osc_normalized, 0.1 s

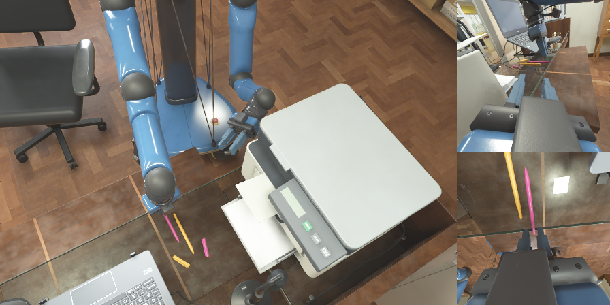R 729 -177 51, -13 -5 -99, 36 -93 0, 17. L 586 54 84, 67 -73 -9, -70 -60 -39, 36. Camera 1143 -147 1077, -47 17 -87, 23 97 7

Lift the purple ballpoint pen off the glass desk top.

[0.049, 0.003, 0.025, 0.028, -0.089, -0.014, 0.64, 0.000, 0.000, 0.000, 0.000, 0.000, 0.000, 0.23]
